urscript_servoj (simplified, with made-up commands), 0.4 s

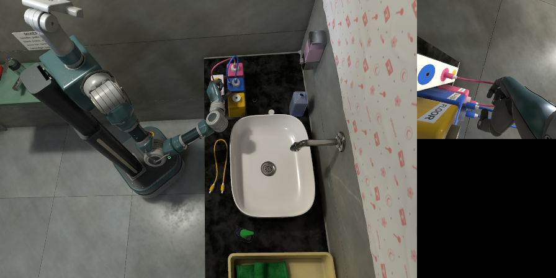R joints -1 25 31 106 97 -77 -130, 502 -297 184, 92 19 -34, -13 97 19, 15, tips 17 26 106, 18 68 108, 6 44 74, -10 40 66, -21 39 59. Torso joints 686. Base. Camera 63 -892 1348, 17 35 -92, 77 -63 -10
servoj([-0.0251, 0.4346, 0.5383, 1.8449, 1.6955, -1.3385, -2.2614])
rq_move(216)
set_thumb([0.017, 0.026, 0.106])
set_index([0.018, 0.068, 0.108])
set_middle([0.006, 0.044, 0.074])
set_ring([-0.010, 0.040, 0.066])
set_little([-0.021, 0.039, 0.059])
set_torso([0.686])
set_base([0.000, 0.000, 0.0000])

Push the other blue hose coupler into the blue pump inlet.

servoj([-0.0022, 0.4047, 0.5080, 1.8081, 1.6637, -1.3189, -2.4619])
set_thumb([0.017, 0.026, 0.107])
set_index([0.017, 0.069, 0.108])
set_ring([-0.010, 0.041, 0.066])
set_base([0.000, 0.000, -0.0001])
